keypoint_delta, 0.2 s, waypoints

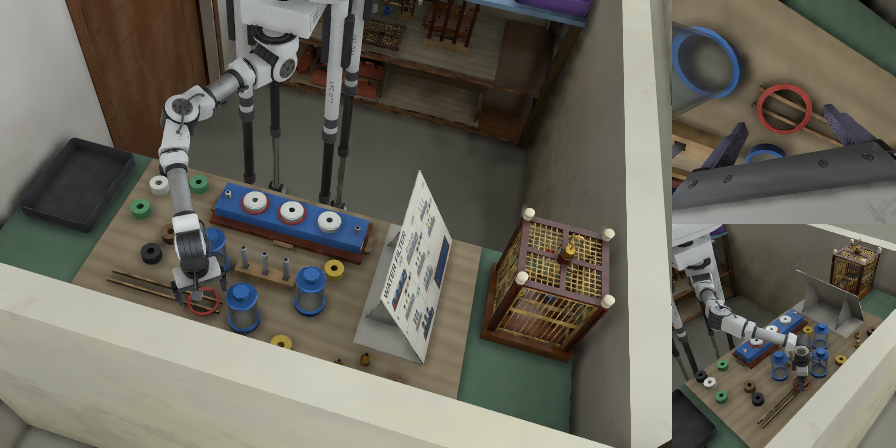R -262 1381 781, 1 100 -1, -92 1 -40, 106. Base. Camera 1446, 5 80 60, 100 -7 0

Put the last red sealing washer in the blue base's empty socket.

R500516501
